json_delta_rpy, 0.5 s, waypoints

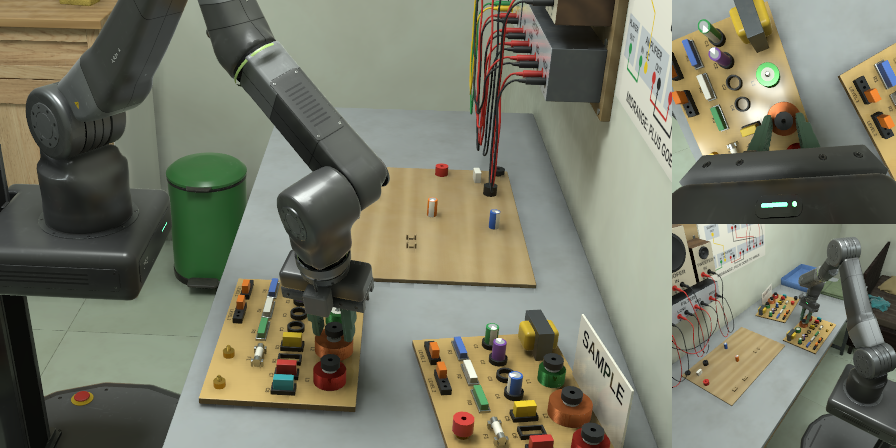R 498 -313 51, 8 30 -95, 97 -26 0, 33. Base. Camera 565 -1333 735, -6 89 -46, 100 7 1

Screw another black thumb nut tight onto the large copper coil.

{"arm": {"position": {"x": 1.5, "y": 2.2, "z": 1.3}, "rotation": {"roll": -9.5, "pitch": 2.3, "yaw": 31.3}}, "base": {"forward": -0.1, "left": 0.0, "turn_left": 0.0}}
